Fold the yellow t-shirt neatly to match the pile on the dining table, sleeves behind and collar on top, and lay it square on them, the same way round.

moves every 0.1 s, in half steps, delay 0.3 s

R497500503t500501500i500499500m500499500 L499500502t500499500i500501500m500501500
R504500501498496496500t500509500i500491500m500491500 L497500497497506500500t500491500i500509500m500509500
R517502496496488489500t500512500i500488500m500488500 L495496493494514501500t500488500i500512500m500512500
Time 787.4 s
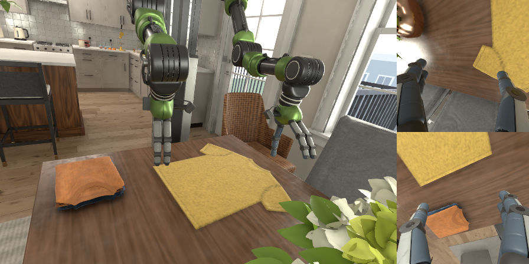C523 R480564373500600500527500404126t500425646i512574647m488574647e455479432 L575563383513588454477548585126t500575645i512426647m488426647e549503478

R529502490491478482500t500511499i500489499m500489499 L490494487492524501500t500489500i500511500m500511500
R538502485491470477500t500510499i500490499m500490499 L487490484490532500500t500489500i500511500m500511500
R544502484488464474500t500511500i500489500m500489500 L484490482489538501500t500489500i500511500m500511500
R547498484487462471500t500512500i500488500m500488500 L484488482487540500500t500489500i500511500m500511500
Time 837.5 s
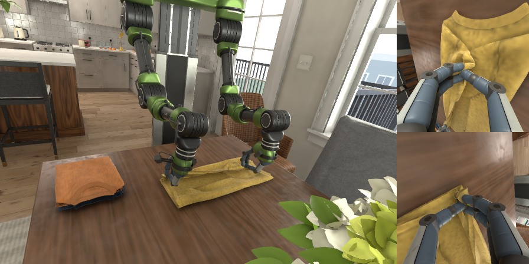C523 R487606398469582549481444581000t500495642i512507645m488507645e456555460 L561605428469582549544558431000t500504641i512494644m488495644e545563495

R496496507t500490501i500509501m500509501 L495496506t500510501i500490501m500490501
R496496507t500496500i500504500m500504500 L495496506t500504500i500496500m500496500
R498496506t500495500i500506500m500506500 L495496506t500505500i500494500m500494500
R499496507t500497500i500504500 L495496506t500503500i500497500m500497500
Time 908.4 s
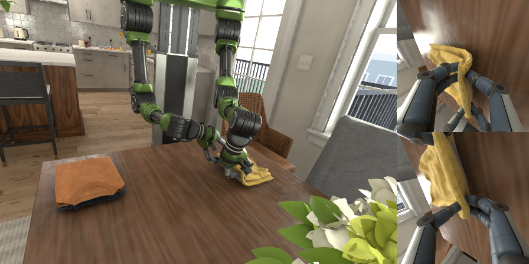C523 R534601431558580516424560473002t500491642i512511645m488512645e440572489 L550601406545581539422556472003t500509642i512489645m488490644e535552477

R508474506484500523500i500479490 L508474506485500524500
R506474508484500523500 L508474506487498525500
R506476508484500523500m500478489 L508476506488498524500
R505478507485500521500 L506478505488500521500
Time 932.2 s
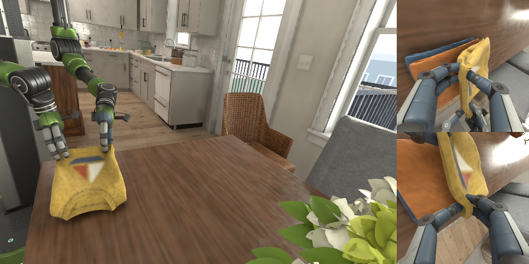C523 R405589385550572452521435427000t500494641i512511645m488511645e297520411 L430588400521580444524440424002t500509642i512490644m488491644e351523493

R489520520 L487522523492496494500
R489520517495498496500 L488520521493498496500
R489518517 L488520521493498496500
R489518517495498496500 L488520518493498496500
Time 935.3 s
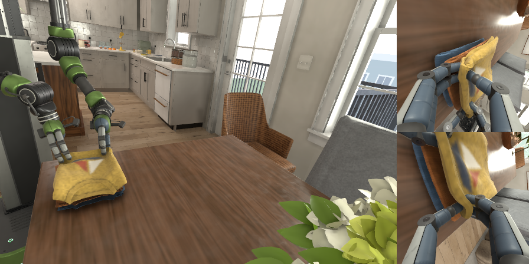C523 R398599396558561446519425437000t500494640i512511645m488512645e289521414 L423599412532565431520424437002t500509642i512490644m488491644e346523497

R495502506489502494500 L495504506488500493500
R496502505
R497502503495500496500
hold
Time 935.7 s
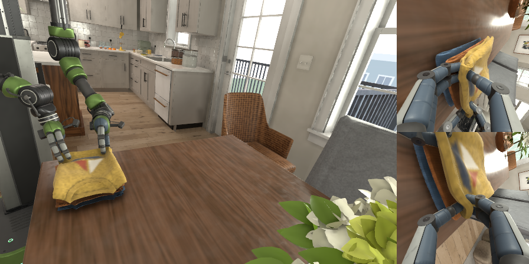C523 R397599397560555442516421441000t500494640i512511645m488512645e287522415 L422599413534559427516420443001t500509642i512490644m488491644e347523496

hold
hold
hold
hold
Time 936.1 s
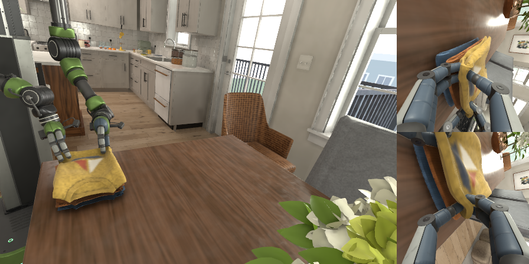C523 R397599398561552440514419444000t500495640i512511645m488512645e287522415 L422599414536556425515417446001t500509642i512490644m488491644e348523495

R497504500
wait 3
R498500499t500520488 L498500499t500476486
R500498497t500513494i500485493m500484493 L500498497t500483491i500513494m500512494
R499496494t500497501i500498498m500498498 L501496496t500499499i500500499m500499500
R499494494t500487505i500506501m500506501 L499496494t500509503i500492502m500491502
R499494494t500481505i500512501m500512501 L499496494t500516503i500486502m500485502
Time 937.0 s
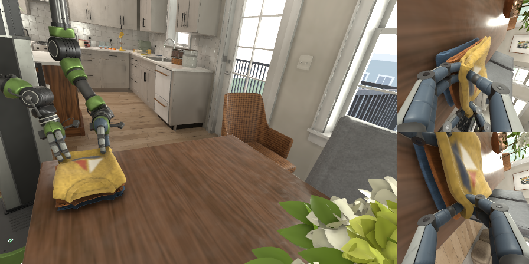C523 R397599397561552440514419444000t500495640i512511645m488512645e287522415 L422599414536556425515417446001t500509642i512490644m488491644e347523495

R501494496t500485504i500509502m500509502 L499496494t500513503i500490503m500489502
R501496496t500485502i500511501m500510501 L498496496t500512501i500489501m500484501
R501498496i500504500m500503500 L500498497t500504500i500493501m500487501
R501498496t500484501i500507500m500507500 L501498496t500506500i500489500m500483501
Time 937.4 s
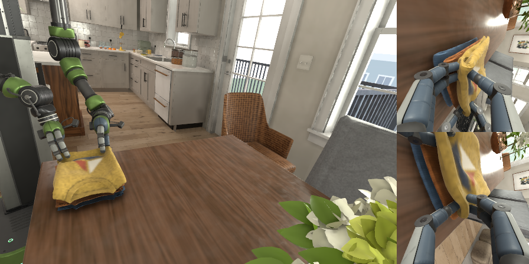C523 R397598397561552440514419444011t500487644i512514646m488515646e286522415 L422598413536556425515417446011t500514644i512486645m488486645e347523496

R498498496t500488501i500502500m500503500 L501498496t500503500i500493500
R498498496t500484500i500507500m500507500 L501498496t500506500i500494500m500483501
R498498496t500488500i500504500m500504500 L499498494i500498500
R498498496t500485499i500507500m500507500 L499498494t500506500i500496500m500484500
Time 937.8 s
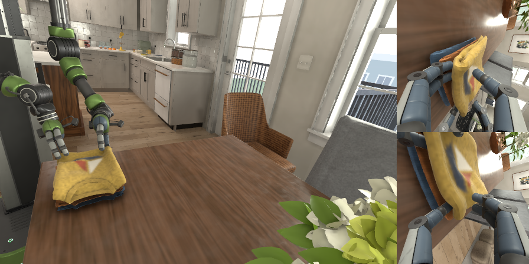C523 R398596396561552440514419444035t500473646i512526647m488525647e286522415 L423596412535556425515417446037t500528646i512473647m488474646e347523496

R498498496 L498498496m500485500
R498498496t500486499i500507500m500507500 L500498497t500506500i500495500m500484500
R497498497 L500498497t500504500i500496500
R493502505 L496500505
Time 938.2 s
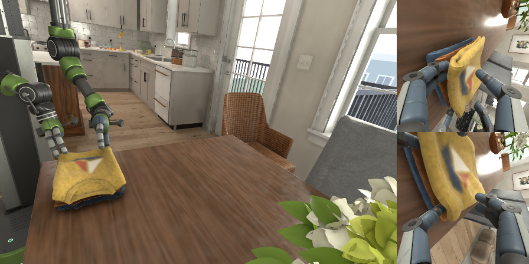C523 R398595395562552440514419444051t500463645i512531647m488531647e286522415 L423595411535556425515417446051t500534646i512467647m488464646e346523496

R487504513 L490504512
R483506520t500494501 L486506520m500492500
R482506522t500495501 L484506523m500494500
R481506523t500496501 L485506524m500496500
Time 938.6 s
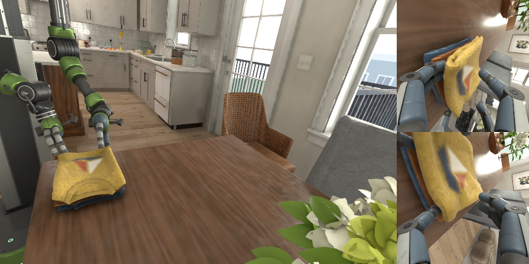C523 R398594394562551440513419444064t500456644i512538647m488538647e285522415 L423594411535556425515417446061t500539646i512463647m488458646e346523497

R482504522t500501501 L487502523m500506500
R482502522t500507500 L487502523m500510500
R482502522t500508500 L485502524
R482500522 L487500525
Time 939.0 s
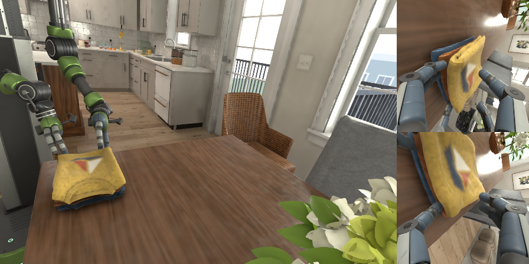C523 R395594398561552440514418444068t500452645i512538647m488538647e283522415 L421595414535556425515417446065t500539646i512462647m488451646e343522498

R482498522 L487498525
R479494522 L486494527
R479490522 L487490525m500501500
R478486521 L490488525
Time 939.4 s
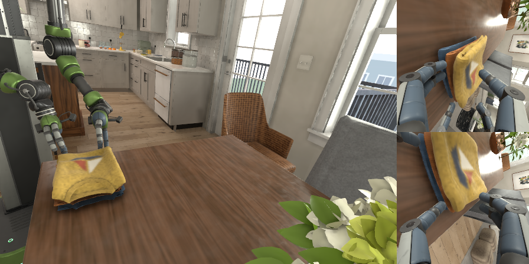C523 R393594401561552440514419444061t500460646i512538647m488538647e281522415 L419594418535556425515417446060t500539646i512462647m488461646e340522499

R480486518 L491488524
L494492516
R493496505
hold
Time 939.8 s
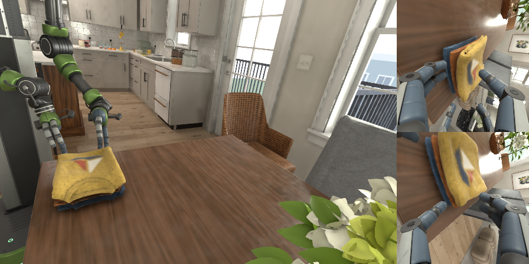C523 R390593404561552440514418444060t500461646i512538647m488538647e277523415 L417593422535556425515417446060t500539646i512462647m488461646e335521501

hold
hold
hold
R500486497 L500484497498500499500
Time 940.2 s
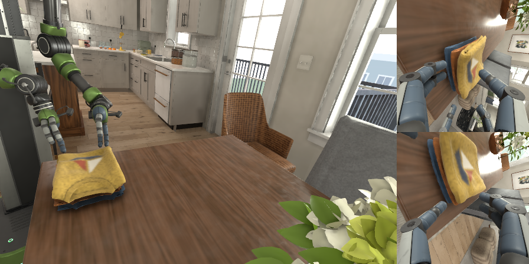C523 R388591406561552440514419444060t500461646i512538647m488538647e275523414 L416591425535556425515417446060t500539646i512462647m488462646e333521501

R502472494498500499500 L501468496497500497500
R506462489495500496500 L503460490495500496500
R510464485494500498500 L507464482495500496500
R516468474493500496500 L513470472494500495500
R524474465493500496500 L518476463494500495500
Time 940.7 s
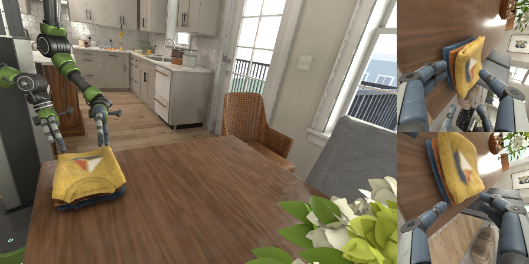C523 R388589406561552440514418444060t500461646i512538647m488538647e275523414 L417589424536555425514417446060t500539646i512462647m488462646e332521502

R528480456492502494500 L524480452491500495500
R532486451492502494500 L526486449491500495500
R532496451492500494500 L526496449493500496500
R528502456493500496500 L525504454494500495500
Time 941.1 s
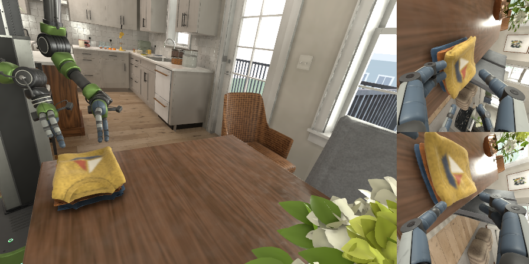C523 R390584403562549439513417446060t500461646i512538647m488538647e275523414 L418584421537552423512415448060t500539646i512462647m488462646e332521502

R522510464494500498500 L522510461495500496500
R519512471495500496500 L517514467495500496500
R511520480 L511518480
R506524489 L503524490
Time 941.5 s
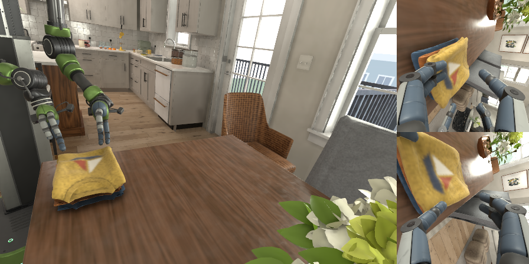C523 R396582394564544436510414450060t500461646i512538647m488538647e279523414 L423581412538547421510413453060t500539646i512462647m488462646e340522500

R501528496 L501528496
R498530499 L498532499
R497532500 L501532498
R498532499 L500532500
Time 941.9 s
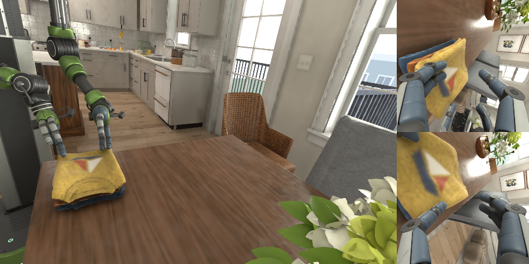C523 R399584390564541436508413452060t500461646i512538647m488538647e282522414 L426584408539545420509411454060t500539646i512462647m488462646e345523497

R500528500 L500528500
R500520500 L498522499
hold
hold
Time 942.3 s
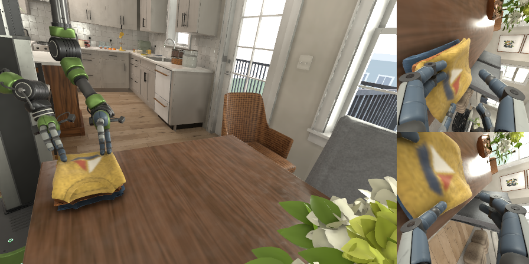C523 R399589389564541435508413452060t500461646i512538647m488538647e283522414 L426589407539545420509411454060t500539646i512462647m488462646e349523495

Rt500498500 Li500498500m500497501
Lm500496501
Rt500497500 Li500497500
Li500496500m500495501
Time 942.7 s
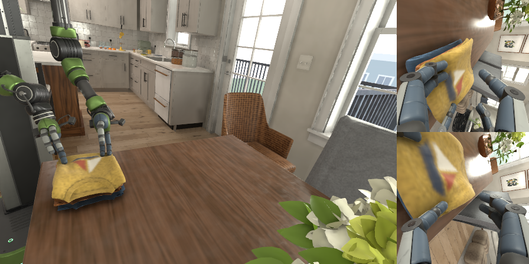C523 R399591389564541436508413452058t500463645i512538647m488538647e285522414 L426590407539545420509411454058t500539646i512464647m488465646e351523493

Rt500496500 Lm500495500
Li500496500m500495500
Rt500496500 Li500496500m500494500
Rt500496500
Li500495500
Lm500494500
Rt500495501 Lm500493500
hold
R498502499 L498504499
R498496499t500496500 L498498499
R500486497t500496500 L498488499m500493500
R501474498 L500476497i500496500
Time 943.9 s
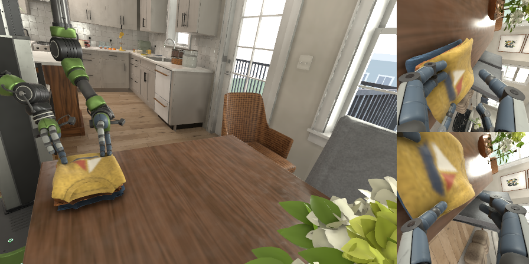C523 R399591389564541436508413452060t500461646i512538647m488538647e285522414 L426590407539546420509412454059t500539646i512462646m488463647e351523493

R503460497 L501460496
R501450496t500500499 L501450496i500501500m500498500
R500458497t500503500 L501458496i500503500m500503500
Rt500503500 L498476499m500505500
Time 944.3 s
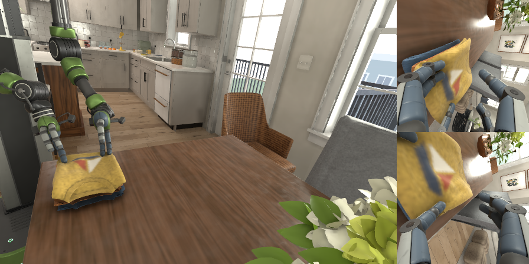C523 R399588389564542436508413452063t500458646i512538647m488538647e284522414 L426588407539546420509412454064t500539646i512459646m488458647e349523494

hold
Lm500503500
Li500501500
hold
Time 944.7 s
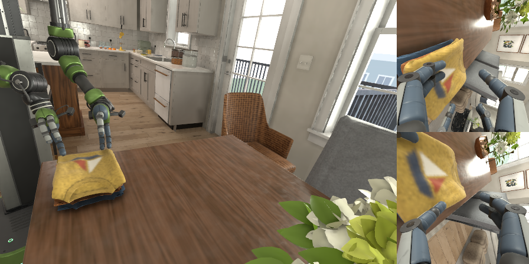C523 R399581388564542436508413452061t500460646i512538647m488538647e282522414 L427581406539545420509412454061t500539646i512461646m488460647e345523497

R502502494 L502502494
R512502476 L513504477
R522504461 L525504463
R527506455 L530506457
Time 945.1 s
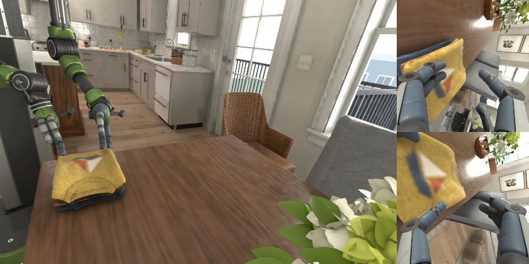C523 R400581388564541436508413452060t500460646i512538647m488538647e282522414 L427581406539545420509411454060t500539646i512462647m488462647e345523497

R524508458 L529508459
R520508467 L522510467
R512510476 L515512476
R507514488 L506516487
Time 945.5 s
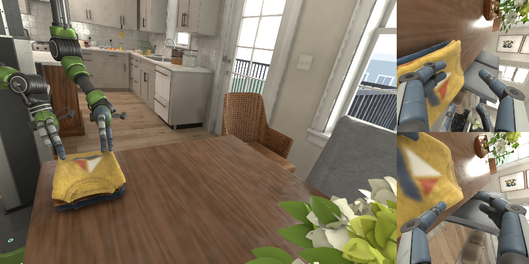C523 R403582382564541436508413452060t500460646i512538647m488538647e285522414 L431582401539545420509411454060t500539646i512462647m488462647e350523494

R504520493 L504520493
R501526496 L501528496
R501530496 L501532496
R500532497 L500534497
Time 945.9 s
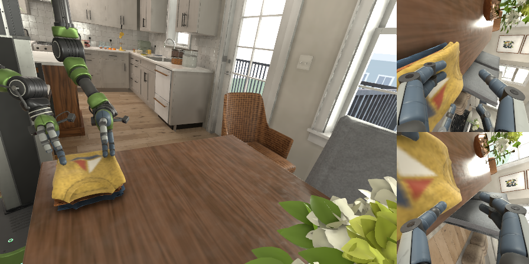C523 R406584378564541436508413452060t500460646i512538647m488538647e289521413 L433583397539545420509411454060t500539646i512462647m488462647e355522490

R501532498 L500532497
R500526500 L501526498
R500518500 L498518499
R497512500 L500512500
